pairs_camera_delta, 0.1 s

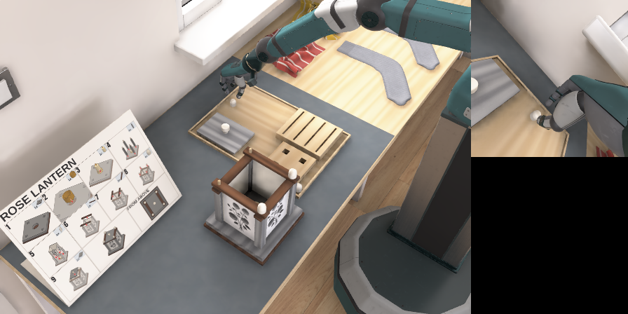R -9 -209 1645, 1 63 77, -87 -37 32, 15, tips 15 26 124, 15 68 126, 6 44 74. Base. Camera 1197, -1 -64 -77

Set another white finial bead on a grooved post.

position x=+0 y=+7 z=+9 rotation rx=+0.1 ry=+0.0 rz=+0.0 thumb thumb_x=+0 thumb_y=+0 thumb_z=+0 index index_x=+0 index_y=+1 index_z=+0 middle middle_x=+0 middle_y=+0 middle_z=+0 | base forward=+0 left=+0 turn_left=+0.0
